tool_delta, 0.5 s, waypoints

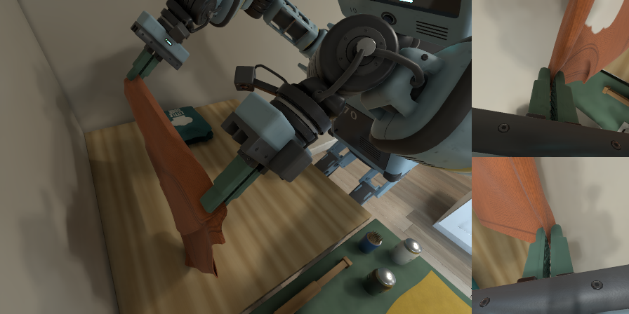R -210 218 480, -62 68 -38, -58 -73 -36, 4. L -8 218 155, -62 69 -38, 58 73 37, 4. Base. Camera 536, 5 68 73, 100 -8 0

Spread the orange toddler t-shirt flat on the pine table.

R500452494507500500497 L499548494494500500497
